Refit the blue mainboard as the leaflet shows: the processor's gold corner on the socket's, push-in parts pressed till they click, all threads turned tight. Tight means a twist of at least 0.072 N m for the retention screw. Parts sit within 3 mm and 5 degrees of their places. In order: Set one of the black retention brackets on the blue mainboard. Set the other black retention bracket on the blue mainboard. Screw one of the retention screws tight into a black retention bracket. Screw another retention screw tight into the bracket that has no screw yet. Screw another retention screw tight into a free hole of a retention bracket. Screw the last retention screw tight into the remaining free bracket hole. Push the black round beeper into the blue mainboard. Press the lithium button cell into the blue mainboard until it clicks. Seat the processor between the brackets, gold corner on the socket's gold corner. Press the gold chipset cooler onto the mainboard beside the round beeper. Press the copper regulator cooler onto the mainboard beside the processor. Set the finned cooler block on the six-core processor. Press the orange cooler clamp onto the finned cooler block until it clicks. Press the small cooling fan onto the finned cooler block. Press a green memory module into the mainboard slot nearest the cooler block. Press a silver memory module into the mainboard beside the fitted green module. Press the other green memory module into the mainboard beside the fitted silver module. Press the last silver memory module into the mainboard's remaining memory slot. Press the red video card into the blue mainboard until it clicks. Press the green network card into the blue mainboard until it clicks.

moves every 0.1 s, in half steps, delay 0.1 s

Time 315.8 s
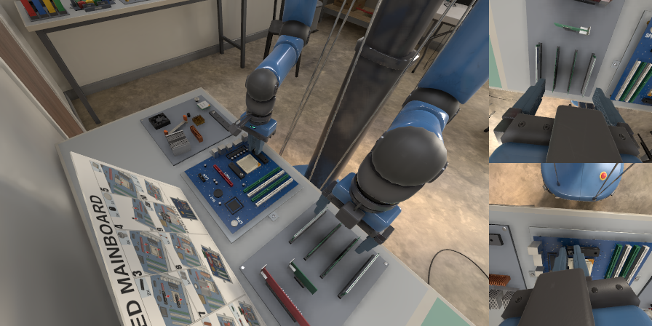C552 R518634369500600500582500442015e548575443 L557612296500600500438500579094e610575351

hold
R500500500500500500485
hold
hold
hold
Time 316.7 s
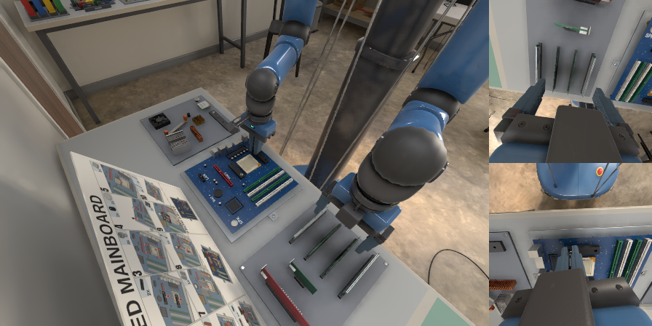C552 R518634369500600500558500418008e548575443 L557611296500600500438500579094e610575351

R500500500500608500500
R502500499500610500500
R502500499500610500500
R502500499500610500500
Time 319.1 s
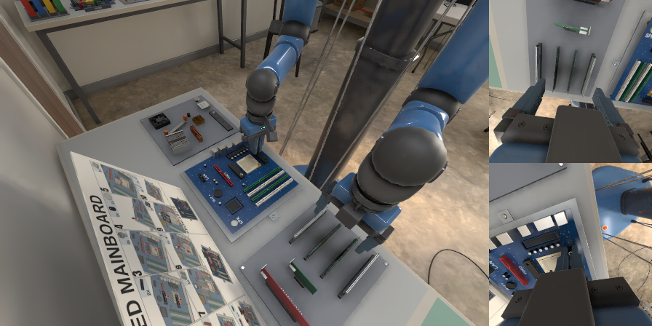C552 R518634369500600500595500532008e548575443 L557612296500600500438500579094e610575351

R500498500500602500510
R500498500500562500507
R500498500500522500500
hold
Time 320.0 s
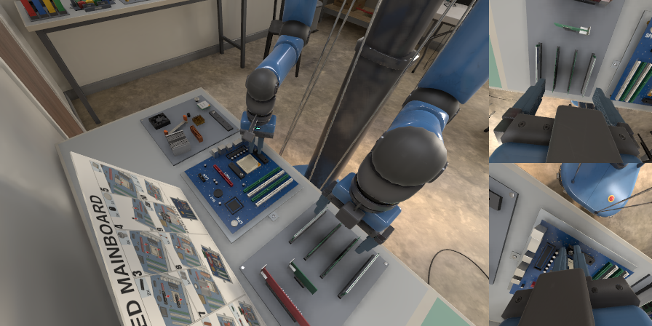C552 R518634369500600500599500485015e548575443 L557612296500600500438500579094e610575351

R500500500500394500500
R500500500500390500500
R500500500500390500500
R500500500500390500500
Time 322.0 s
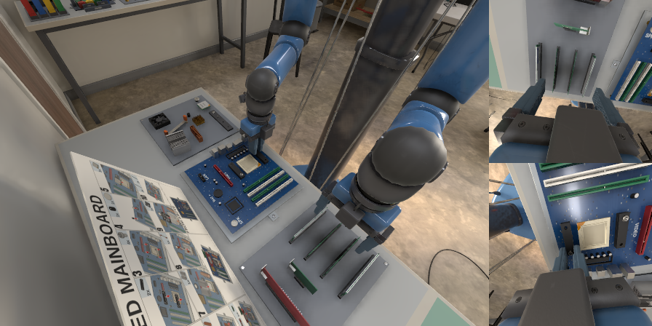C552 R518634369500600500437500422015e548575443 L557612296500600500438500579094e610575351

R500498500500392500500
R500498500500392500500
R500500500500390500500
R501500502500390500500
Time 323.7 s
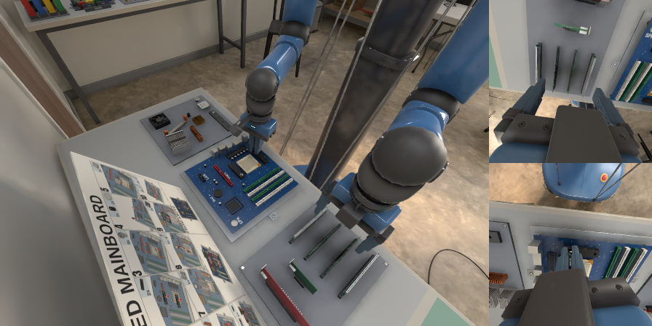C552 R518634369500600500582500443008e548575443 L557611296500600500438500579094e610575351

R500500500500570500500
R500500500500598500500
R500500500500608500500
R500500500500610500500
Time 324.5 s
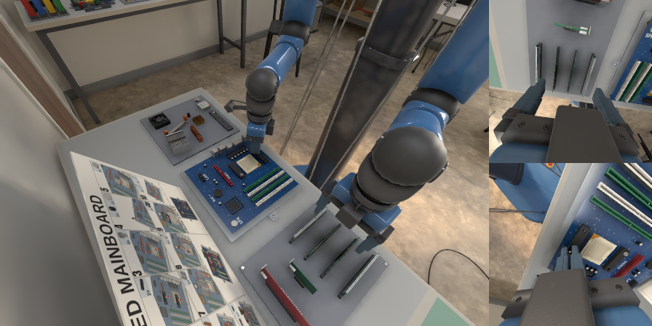C552 R518634369500600500459500409008e548575443 L557612296500600500438500579094e610575351

R500500500500610500500
R500500500500608500500
R500498500500610500500
R500498500500610500500
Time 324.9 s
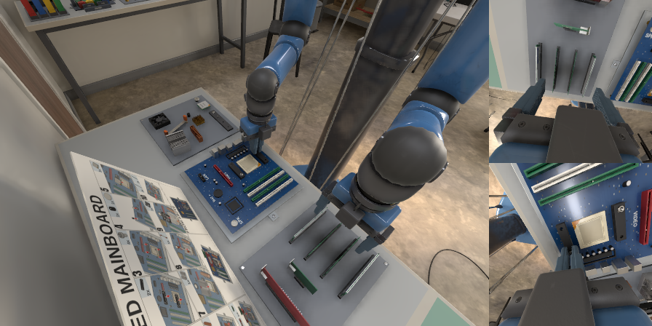C552 R518634369500600500405500469008e548575443 L557612296500600500438500579094e610575351

R500498500500610500500
R500498500499610498500
R500498500499610498500
R500498500500608500500
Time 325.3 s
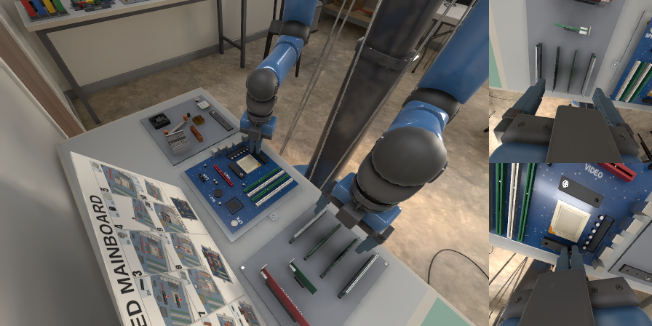C552 R518634369500600500414500550008e548575443 L557612296500600500438500579094e610575351

R500498500500608500500
R500498500500610500500
R500498500500610500500
R500498500500610500500
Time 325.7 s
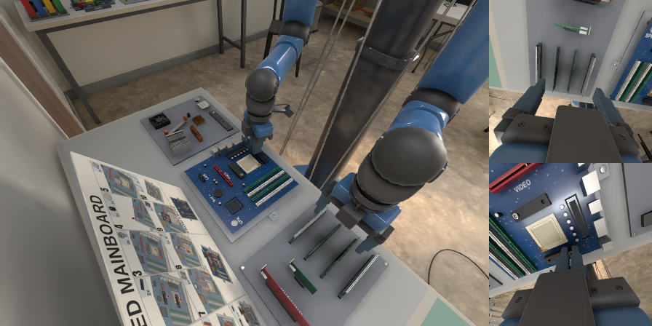C552 R518634369500600500479500598008e548575443 L557612296500600500438500579094e610575351

R500498500500610500500
R500498500500610500500
R500498500500610500500
R500498500500610500500
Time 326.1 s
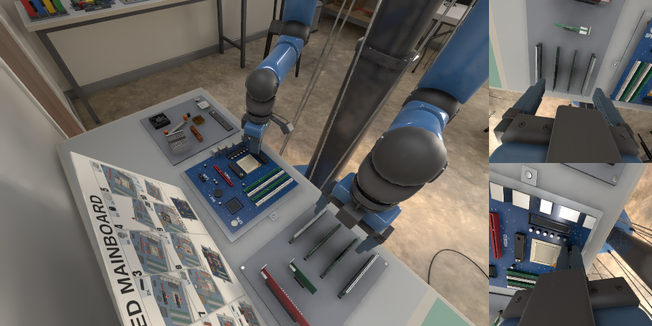C552 R518634369500600500549500587008e548575443 L557611296500600500438500579094e610575351

R500498500500610500500
R500498500500610500500
R500498500500610500500
R500498500500584500510
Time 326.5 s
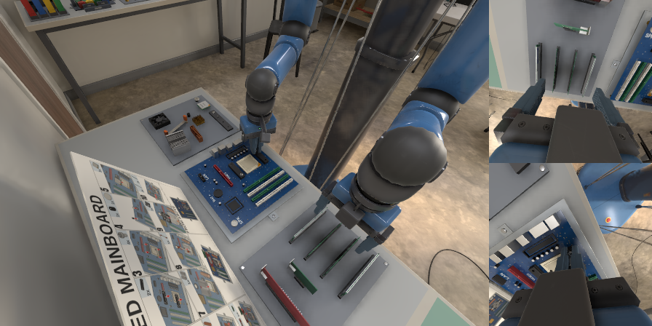C552 R518634369500600500599500511008e548575443 L557612296500600500438500579094e610575351

R500498500500540500507
hold
hold
hold
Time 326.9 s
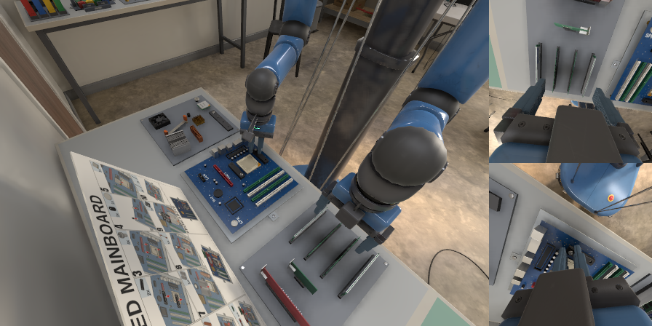C552 R518633369500600500599500483018e548575443 L557612296500600500438500579094e610575351

hold
R500500500500474500500
R500500500500430500500
R500500500500402500500
R500500500500392500500
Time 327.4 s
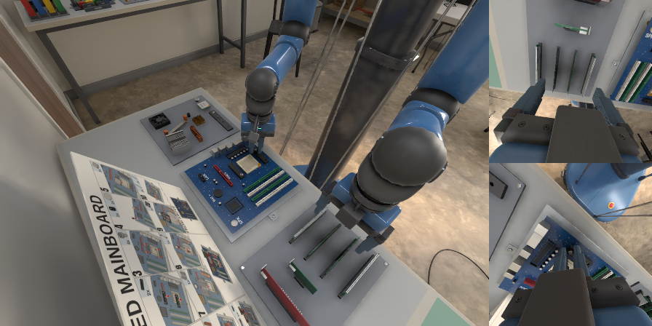C552 R518634369500600500598500518015e548575443 L557612296500600500438500579094e610575351

R500500500500390500500
R501500502500390500500
R501498502500390500500
R500498500500392500500
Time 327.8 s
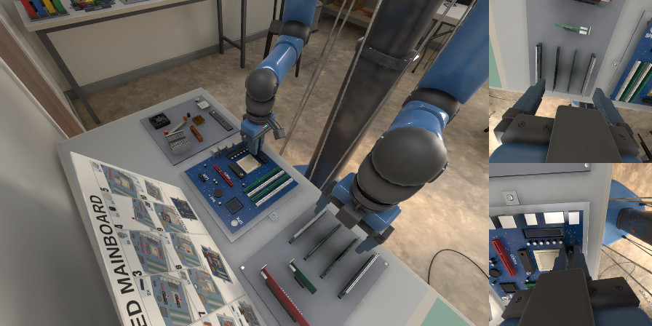C552 R518634369500600500553500585015e548575443 L557612296500600500438500579094e610575351

R500500500500390500500
R500500500500390500500
R500500500500390500500
R500500500500390500500
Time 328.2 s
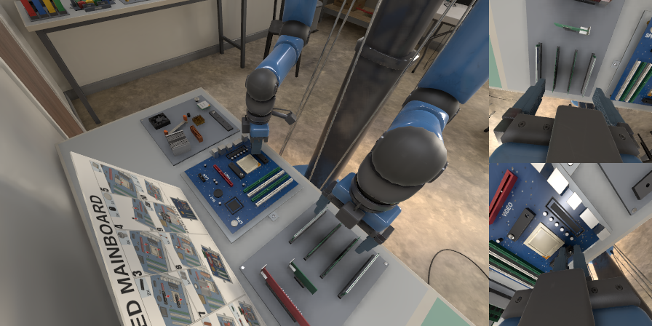C552 R518634369500600500483500599015e548575443 L557612296500600500438500579094e610575351

R500500500500390500500
R500500500500390500500
R500498500500392500500
R500498500500392500500
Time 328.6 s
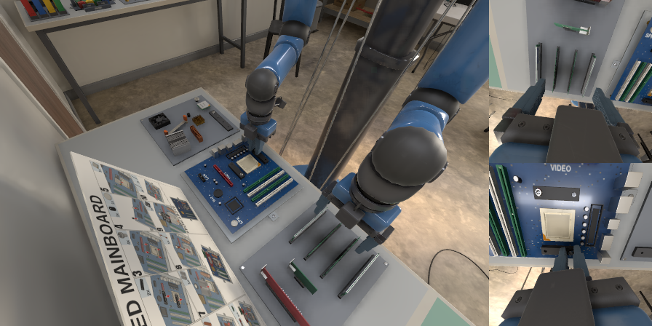C552 R518634369500600500411500545015e548575443 L557612296500600500438500579094e610575351

R500500500500390500500
R500500500500390500500
R500500500500390500500
R500500500500390500500
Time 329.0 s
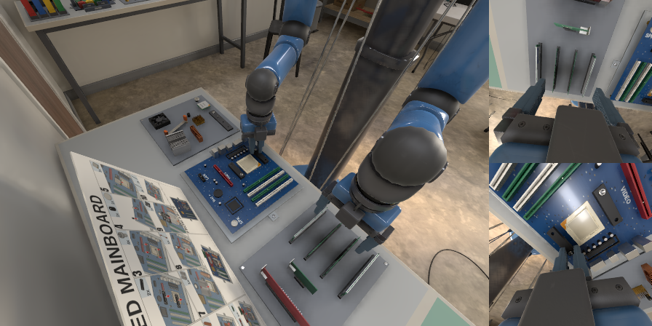C552 R518634369500600500407500464015e548575443 L557612296500600500438500579094e610575351

R500500500500390500500
R502498499500390500500
R502498499500392500500
R500500500498390501500
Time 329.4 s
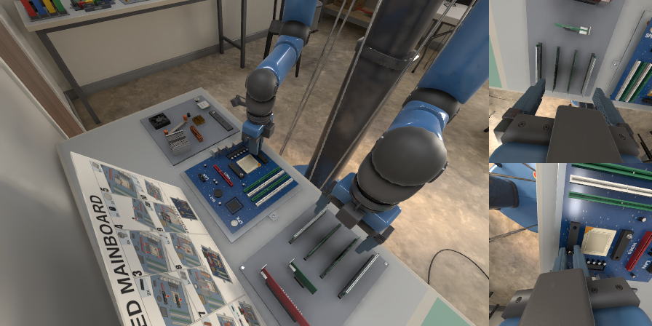C552 R518634369500600500464500407015e548575443 L557612296500600500438500579094e610575351

R500500500498390501500
R501500502500390500500
R501500502500390500500
R500500500500392500500
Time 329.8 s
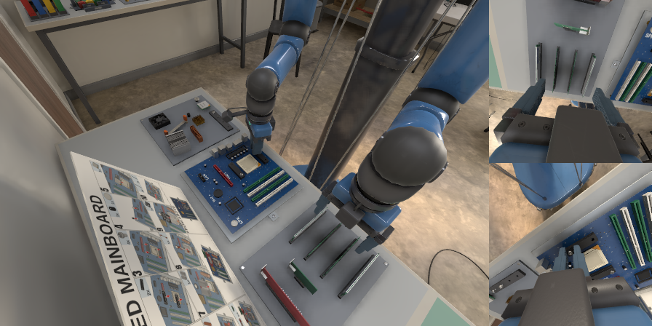C552 R518634369500600500545500411015e548575443 L557612296500600500438500579094e610575351

R500500500500416500500
R500498500500458500500
hold
hold
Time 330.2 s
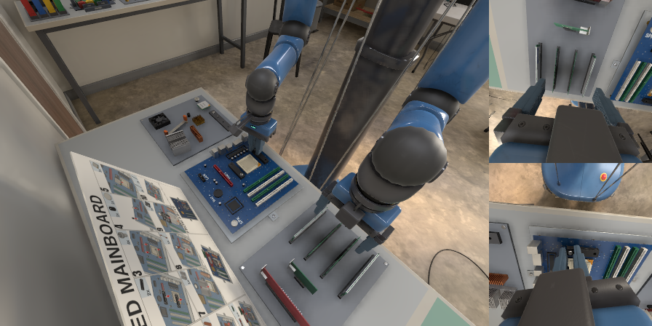C552 R518633369500600500582500443015e548575443 L557612296500600500438500579094e610575351

hold
R500500500500502500485
hold
hold
hold
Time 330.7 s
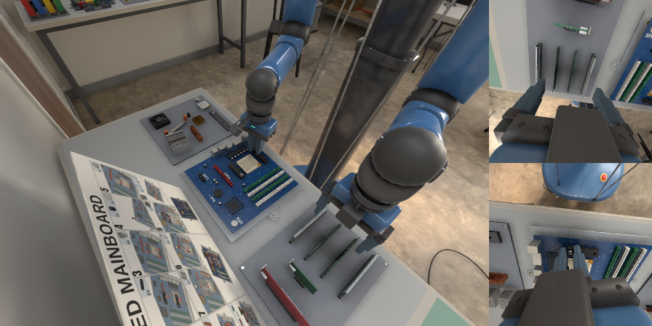C552 R518634369500600500582500442015e548575443 L557612296500600500438500579094e610575351

hold
hold
hold
hold
R500500500500522500500
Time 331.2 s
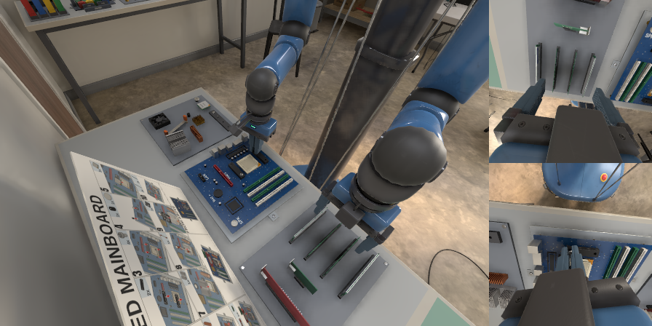C552 R518634369500600500582500442007e548575443 L557612296500600500438500579094e610575351

R500500500500562500500
R500500500500590500500
R500500500500598500500
R500500500500598500500
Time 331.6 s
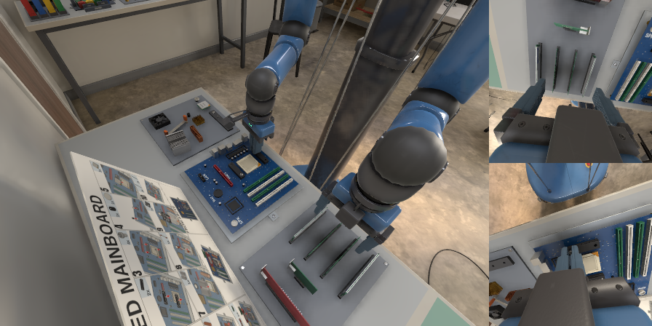C552 R518634369500600500536500407007e548575443 L557611296500600500438500579094e610575351

R500500500500598500500
R502500499500598500500
R502500499500600500500
R502500499500600500500
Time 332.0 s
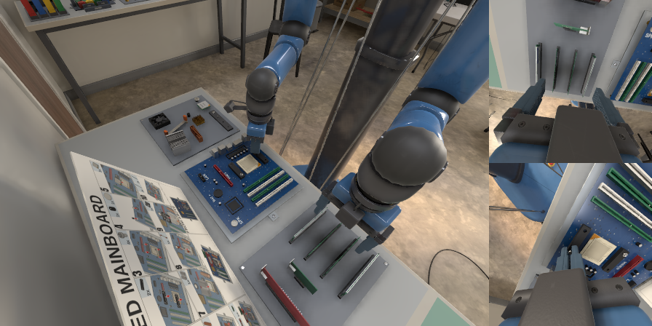C552 R518634369500600500471500404007e548575443 L557611296500600500438500579094e610575351

R502500499500598500500
R500500500500598500500
R500500500499600498500
R500500500500600500500
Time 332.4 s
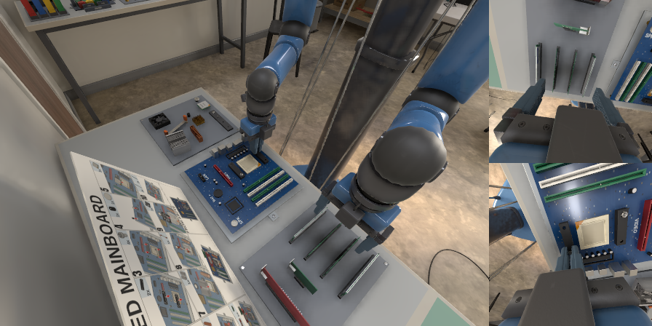C552 R518634369500600500409500458007e548575443 L557611296500600500438500579094e610575351

R500500500500598500500
R500500500500598500500
R500500500500600500500
R500500500500594500500
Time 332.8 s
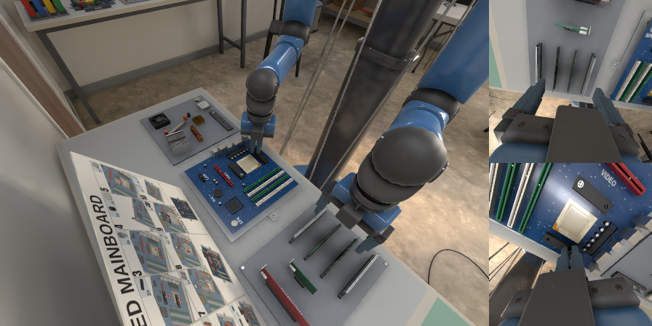C552 R518634369500600500405500532007e548575443 L557612296500600500438500579094e610575351

R500500500500586500500
R500500500498582501500
R499500498498580501500
R500500500500578500500
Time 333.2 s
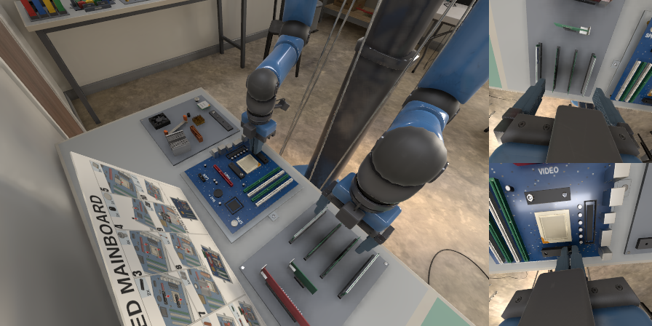C552 R518634369500600500442500582007e548575443 L557611296500600500438500579094e610575351

R500500500500578500500
R500500500500580500500
R500500500500580500500
R500500500500562500510
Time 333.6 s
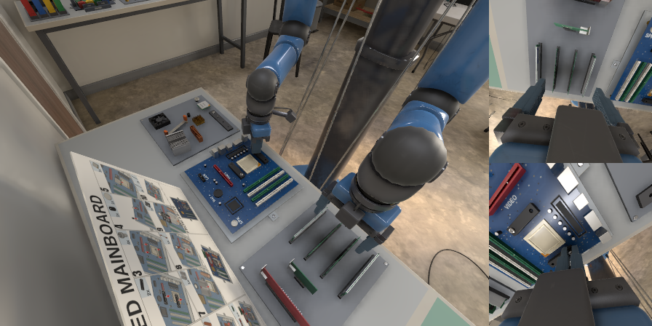C552 R518634369500600500490500600007e548575443 L557612296500600500438500579094e610575351

R500500500500530500508
hold
hold
hold
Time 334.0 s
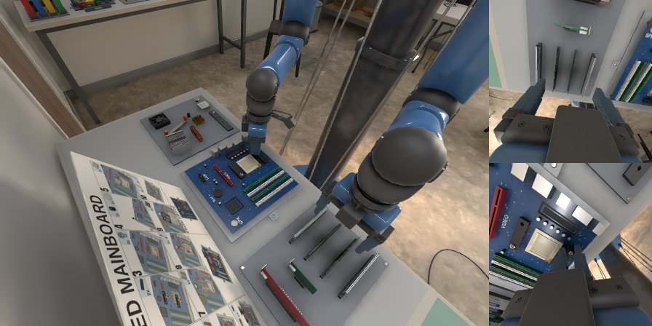C552 R518634369500600500511500599017e548575443 L557612296500600500438500579094e610575351

hold
hold
hold
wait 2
R499480503
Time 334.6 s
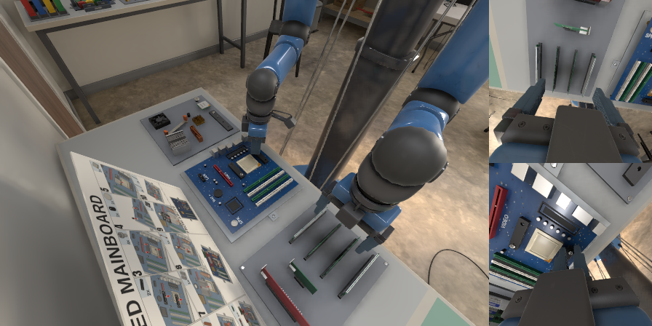C552 R518634369500600500511500599015e548575443 L557612296500600500438500579094e610575351

R496464506
R490464513500496500500
R483474525500488500506
R467486545500478500500
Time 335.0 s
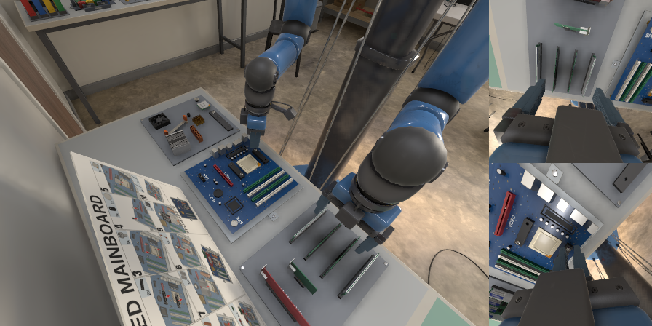C552 R515627372500600500507500600015e549575445 L557612296500600500438500579094e610575351

R454494560500468500500
R448498571500464500500
R445500574500462500500
R444502575501462502500
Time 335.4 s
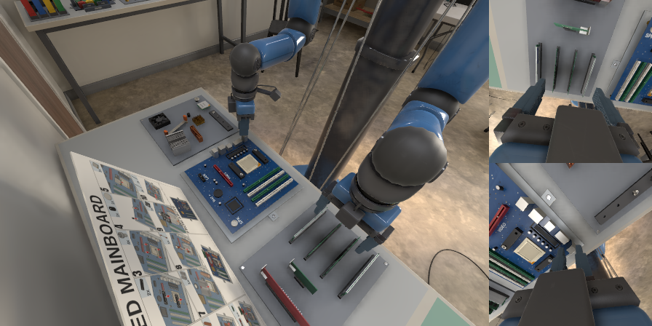C552 R505626387501600499481501598021e555574449 L557611296500600500438500579094e610575351

R444500575501462502500
R444500575503462501500
R444500575501462502500
R446500572501464502500
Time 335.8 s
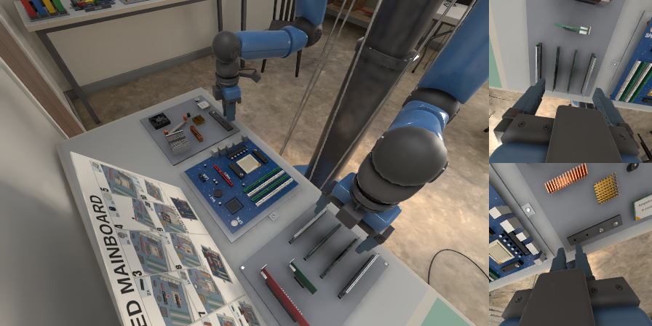C552 R494626402501600499457501590021e558574448 L557611296500600500438500579094e610575351

R450502566501466502500
R464514547503476501500
R479526527503488501500
R490526511
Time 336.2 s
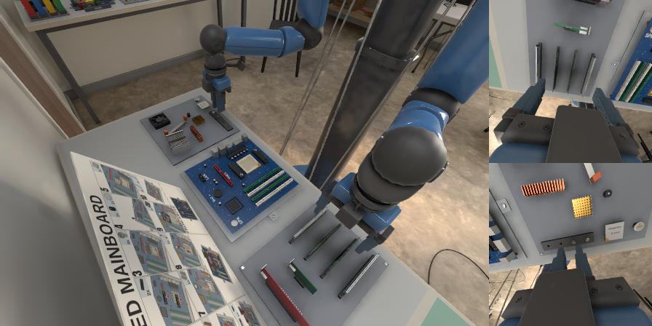C552 R485629414500600500439501579021e559574444 L557611296500600500438500579094e610575351

R497520503
R500512500
hold
hold
